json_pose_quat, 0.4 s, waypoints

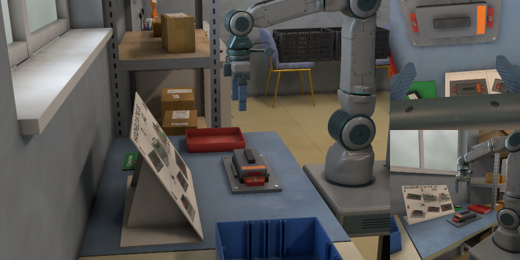R 411 29 1054, 0 0 -100, 0 100 0, 110. Base. Camera 646 1450 1432, -7 -95 -31, -100 8 -3
{"arm": {"position": [0.411, 0.029, 1.054], "rotation": [0.000, 0.000, -1.000, 0.000], "gripper": 0.110}, "base": [0.000, 0.000, 0.000]}

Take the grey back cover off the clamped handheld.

{"arm": {"position": [0.407, 0.029, 1.044], "rotation": [0.000, 0.180, -0.984, 0.000], "gripper": 0.065}}
